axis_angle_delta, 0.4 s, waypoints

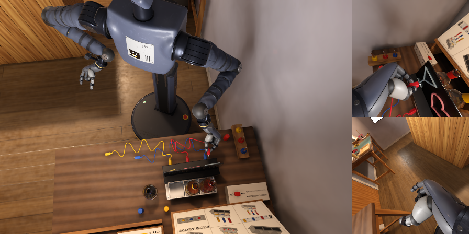R 220 -332 164, 82 3 -57, -20 -92 -35, 53, tips 15 0 124, 15 93 125, 6 43 74, -10 40 66, -22 39 59. L 331 423 198, 73 3 -69, 36 -87 33, 1, tips 16 -36 124, 16 -58 125, 7 -45 63, -10 -42 56, -22 -42 51. Base. Camera 639 341 1350, -33 -11 -94, -36 93 2

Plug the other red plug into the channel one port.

right position: 0.0 0.0 0.0; gripper: 5.3; thumb: 0.0 0.0 0.0; index: 0.0 0.0 0.0; ring: 0.0 0.0 0.0; little: 0.0 0.0 0.0
left position: -3.1 6.7 -0.7; rotation: -0.27 0.02 0.96 5.6; gripper: 0.0; thumb: 0.4 -2.8 -1.2; index: 0.6 2.9 -1.4; middle: 0.0 0.0 0.0; ring: 0.0 0.1 0.1; little: 0.0 0.0 0.0
